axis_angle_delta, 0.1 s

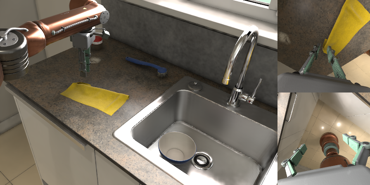R 510 14 1150, 0 0 -100, 0 -100 0, 138. L 328 932 993, -6 4 -100, -29 -96 -2, 30. Camera 443 2 1580, 10 79 -61, 99 -9 4

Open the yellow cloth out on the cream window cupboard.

right position: 0.0 0.0 0.0; rotation: 0.93 0.36 0.03 0.1
left position: 0.9 -0.5 0.0; rotation: -0.11 0.21 -0.97 7.7
